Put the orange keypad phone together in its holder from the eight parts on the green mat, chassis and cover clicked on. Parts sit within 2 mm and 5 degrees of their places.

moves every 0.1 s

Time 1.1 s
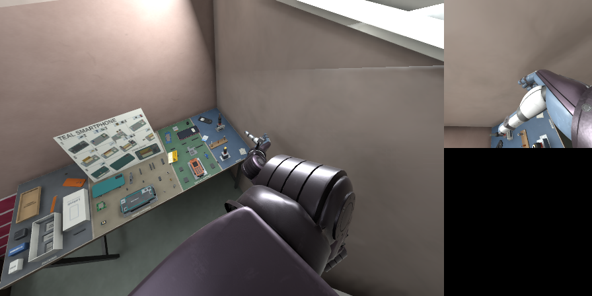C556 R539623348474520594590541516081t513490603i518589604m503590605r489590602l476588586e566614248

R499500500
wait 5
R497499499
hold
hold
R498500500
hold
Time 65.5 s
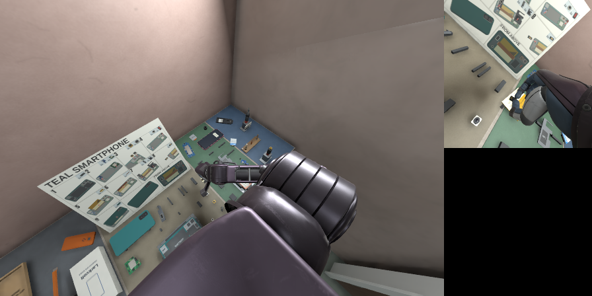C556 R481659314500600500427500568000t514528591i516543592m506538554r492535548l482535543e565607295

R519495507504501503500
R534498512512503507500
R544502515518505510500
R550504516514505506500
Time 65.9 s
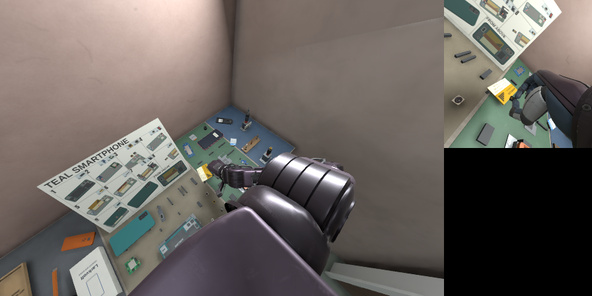C557 R495658319490598517431481570000t514528591i516543592m506538554r492535548l482535543e577600289

R550505518504506500500
R543506520487504497500
R534506519474502497500
R524507515475501499500
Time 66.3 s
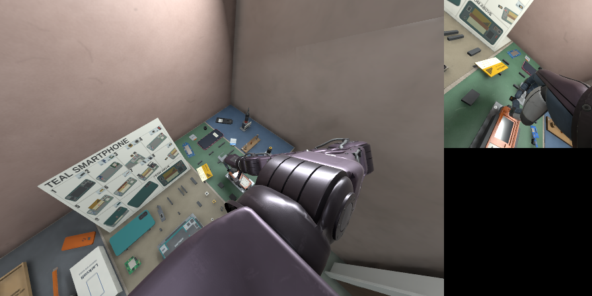C557 R512661326493600497434498575000t514528591i516543592m506538554r492535548l482535543e586584296

R515509510483502500500
R507507503492501500500
hold
hold
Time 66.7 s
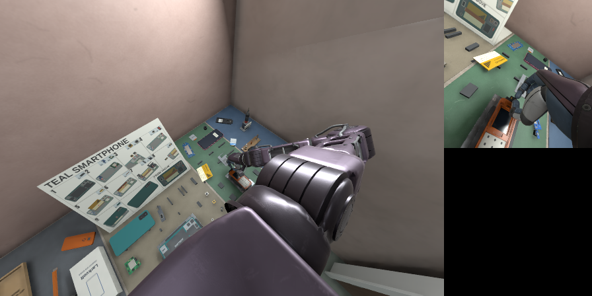C556 R515663327493599486435506576000t514528591i516543592m506538554r492535548l482535543e585578303

hold
hold
R499500500
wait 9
R500506500
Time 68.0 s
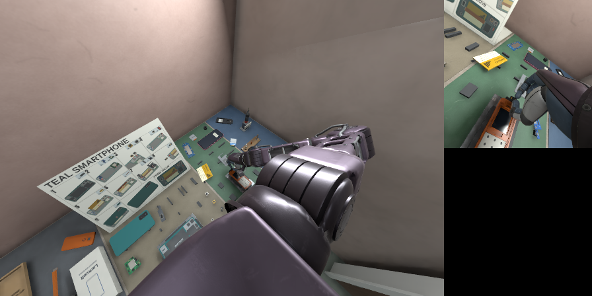C557 R515663327493599486435506576000t514528591i516543592m506538554r492535548l482535543e585578303

R502512501
R503513501
R503511501
R501507500
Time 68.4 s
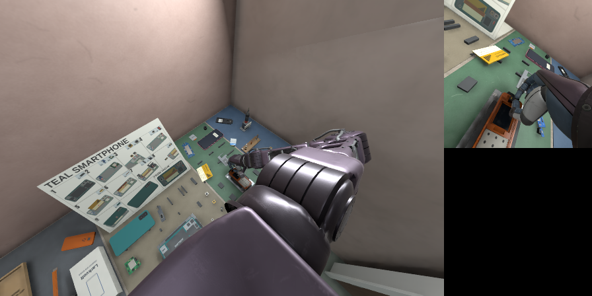C557 R516668328493599486435506576000t514528591i516543592m506538554r492535548l482535543e585581302

R500504500
hold
hold
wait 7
Rt500502499i500498499
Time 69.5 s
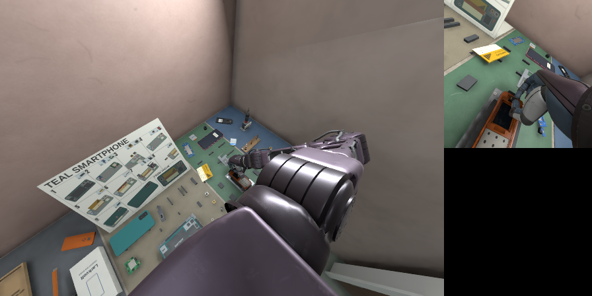C557 R516669328493599486435506576000t514528591i516543592m506538554r492535548l482535543e584582301

Rt499500500i500499500
Rt500498500i500502500
Rt500495500i500505500
Rt500494500i499510500m500500502r500500502l500500501
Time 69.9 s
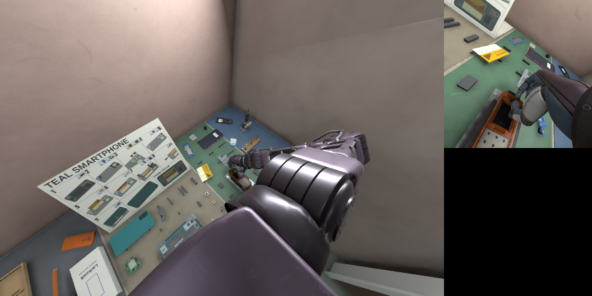C557 R516669328493599486435506576005t514525591i516546592m506538554r492535548l482535543e584582301

Rt501499500m500499505r500500503l500498502
Rm500499506r500499503l501498503
Rm500499506r500500503l501498503
R499499499l501499502
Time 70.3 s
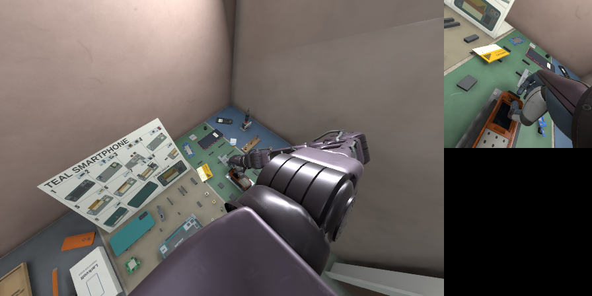C557 R516669328493599486435506576007t515525591i515553592m506536561r492535552l483533547e584582301

R499498499r500500502l500500501
R499496500l500500502
R499494500r500500502
R499494500
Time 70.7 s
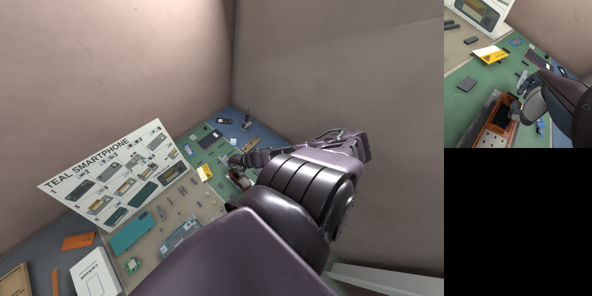C557 R516667328493599486435506576007t515525591i515553592m506536562r492535554l482533549e585581302

Rr500500501l500500501
Rr500499501l500500501
hold
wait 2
R499487499
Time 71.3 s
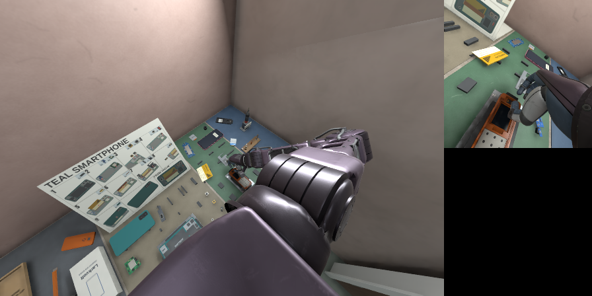C557 R516667328493599486435506576007t515525591i515553592m506536562r492534555l482532550e585580302

R499476499e504475512
R499471499m500500501e503471514
R499475500
R499485500
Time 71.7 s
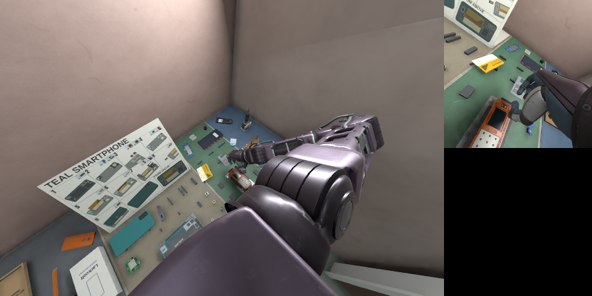C557 R516657328493599486435506576007t515525591i515553592m506536562r492534555l482532550e586570306

hold
hold
hold
R499500499 B502497501
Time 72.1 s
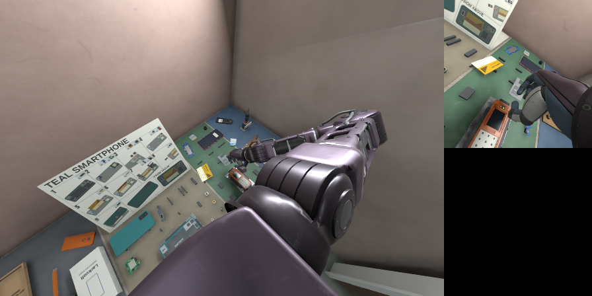C557 R516655328493599486435506576007t515525591i515553592m506536563r492534555l482532550e586569307

B507488504
B514476509
B520464514
B525455517
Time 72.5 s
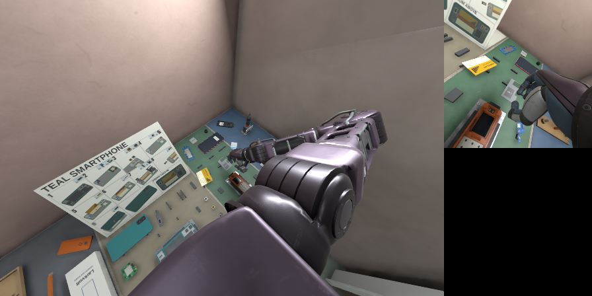C556 R516655329493599487435506576007t515525591i515553592m506536563r492534555l482532550e587569309

B528451518
B528451518
B525456517
B522462515
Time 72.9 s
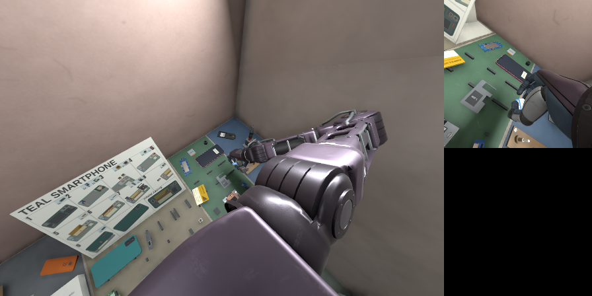C557 R516656327493599486435506576007t515525591i515553592m506536563r492534555l482532550e586569306

B515474510
B508486505
hold
hold
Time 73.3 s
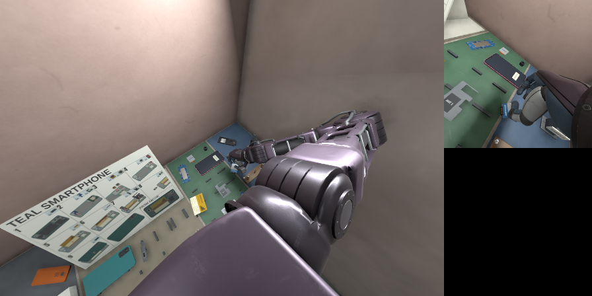C557 R516656327493599486435506576007t515525591i515553592m506536563r492534555l482532550e586569306

hold
hold
hold
hold
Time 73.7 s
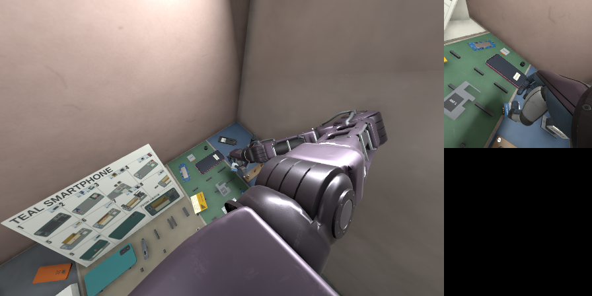C557 R516655328493599486435506576007t515525591i515553592m506536563r492534555l482532550e586569307

hold
hold
R496491500502498500500t499493500i499507500
R491484502505495499500t498488501i498511500
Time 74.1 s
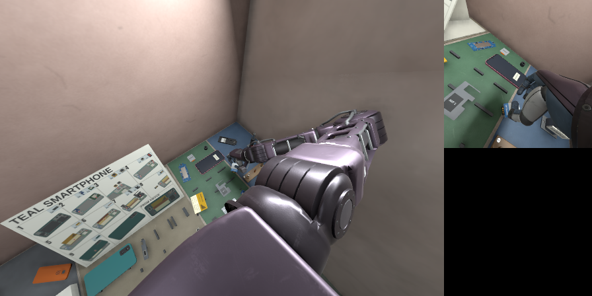C556 R516654328493599487434505575009t515524591i515555592m506536563r492534555l482532550e586568308

R481489505514489499500
R471499508523484500500t499494499
R466505508528481501500
R468507507527479501500t500500499
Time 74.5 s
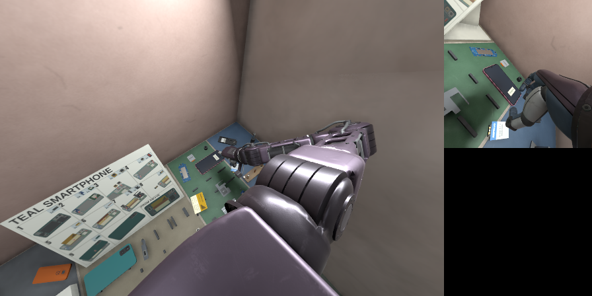C557 R506652332494599513421487560024t513514590i513564592m506536563r492534555l482532550e585578304

R467509509522474500500
R466510511516470498500
R465509512510469496500
R468509511505471495500
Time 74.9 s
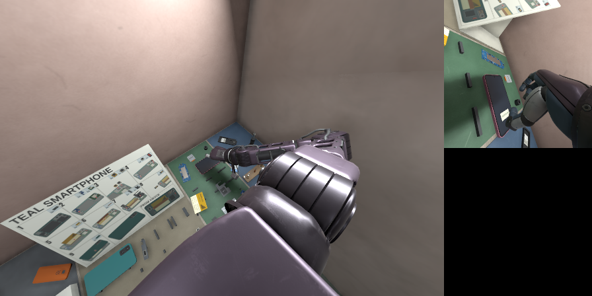C556 R492656336486593533404478520024t513514590i513564592m506536563r492534555l482532550e577585308

R472507511504474494500
R475506510503476494500
R476506509503478495500
R476506508502480495500
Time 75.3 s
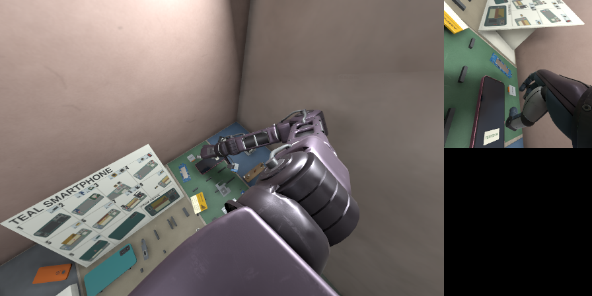C557 R482659340482593532402486486024t513514590i513564592m506536563r492534555l482532550e564580322

R477506507501482494500
R480505508499484493500
R481505508498485493500
R481505509498485492500
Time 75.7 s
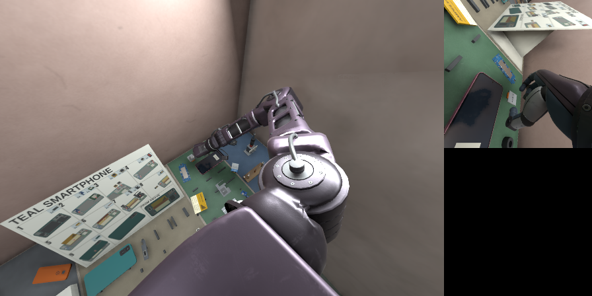C557 R473662343482595527407493463024t513514590i513564592m506536563r492534555l482532550e544571334

R473508511496481491500e428483511
R467510515494478490500e420498501
R472513511495482492500e441511492
R482512506498489496500e468519490
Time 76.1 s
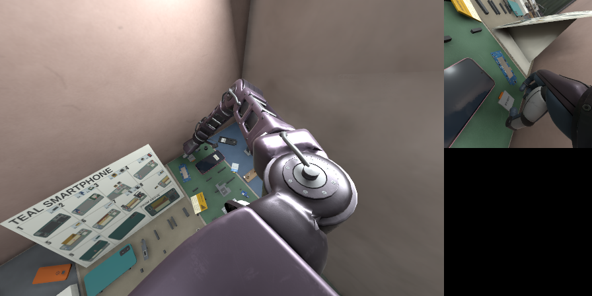C557 R462666348487598517420500440024t513514590i513564592m506536563r492534555l482532550e516569335

R494509501500495499500
hold
hold
hold
